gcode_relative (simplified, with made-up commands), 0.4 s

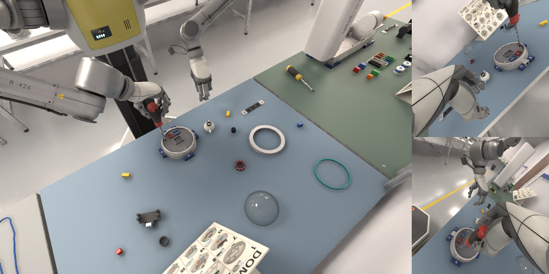R 515 -41 203, 0 0 -100, -7 100 0, 26, tips 15 28 134, 25 69 135, 7 70 135, -11 65 132. L 431 191 94, 0 0 -100, -98 20 0, 42, tips 14 -22 134, 26 -80 135, 7 -80 135, -11 -44 71. Base. Camera 1014 -154 705, -50 31 -81, 57 82 -4

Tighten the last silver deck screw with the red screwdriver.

T1 G91 G1 X0.1 Y2.9 Z0.0 A0.2 B-0.1 C-32.9 S11.0
T2 G91 G1 X0.0 Y0.7 Z-0.2 A0.0 B0.0 C0.0 S41.8
